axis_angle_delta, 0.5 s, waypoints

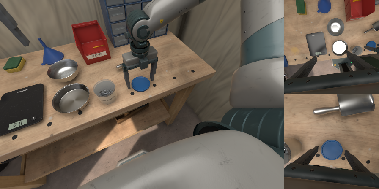R 461 -179 901, 0 0 -100, 0 -100 0, 114. L 517 202 1162, 0 0 -100, 0 -100 0, 128. Camera 120 -30 1334, 51 -24 -83, -42 -91 0

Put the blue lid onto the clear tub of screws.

right position: 0.0 0.0 -0.8; rotation: 0.13 -0.93 0.36 0.2; gripper: 10.5
left position: 0.0 0.0 0.0; rotation: -0.07 -1.00 -0.04 0.1
